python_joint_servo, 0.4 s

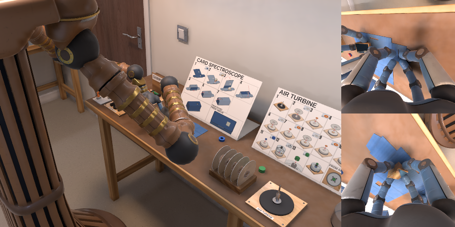R joints 64 47 -108 117 38 -97 -33, 525 -198 29, 7 -7 -99, 1 100 -7, 35, tips 0 -27 178, 27 1 178, 0 28 178, -27 0 178. L joints 48 50 -108 107 60 -60 18, 525 -53 25, 0 -52 -86, -71 60 -36, 18, tips 0 17 177, 20 0 178, 0 -20 178, -18 0 178. Torso joints 454. Base. Camera -346 -1121 978, 57 62 -54, 74 -68 -1
right.servo_j([1.119, 0.820, -1.886, 2.039, 0.672, -1.696, -0.579])
right.gripper.move(0.035)
right.move_thumb(0.000, -0.027, 0.178)
right.move_index(0.027, 0.001, 0.178)
right.move_middle(0.000, 0.028, 0.178)
right.move_ring(-0.027, 0.000, 0.178)
left.servo_j([0.830, 0.865, -1.883, 1.866, 1.048, -1.040, 0.314])
left.gripper.move(0.018)
left.move_thumb(0.000, 0.017, 0.177)
left.move_index(0.020, 0.000, 0.178)
left.move_middle(0.000, -0.020, 0.178)
left.move_ring(-0.018, 0.000, 0.178)
torso.move(0.454)
base.move(0.000, 0.000, 0.000)

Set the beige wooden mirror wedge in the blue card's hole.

right.servo_j([1.132, 0.826, -1.901, 2.038, 0.671, -1.680, -0.598])
right.gripper.move(0.021)
right.move_thumb(0.000, -0.020, 0.175)
right.move_index(0.018, 0.000, 0.174)
right.move_middle(0.000, 0.017, 0.174)
right.move_ring(-0.018, 0.001, 0.174)
left.servo_j([0.830, 0.860, -1.889, 1.856, 1.041, -1.033, 0.310])
left.gripper.move(0.034)
left.move_thumb(0.000, 0.034, 0.184)
left.move_index(0.021, 0.000, 0.179)
left.move_middle(0.000, -0.021, 0.179)
left.move_ring(-0.028, 0.003, 0.182)
